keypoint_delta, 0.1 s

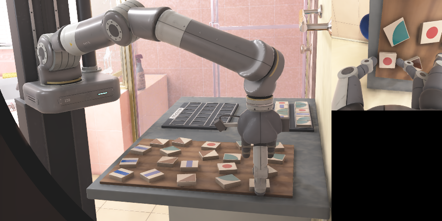R 197 442 957, 0 100 3, 17 -3 99, 52, tips 0 -39 176, 30 125 157, 0 36 178, -30 125 156. Base. Camera 472, -1 26 96, 100 6 0

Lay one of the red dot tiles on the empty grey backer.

R499502501500499494501499503t500500500i500500500m500500500r500501500 B500500500
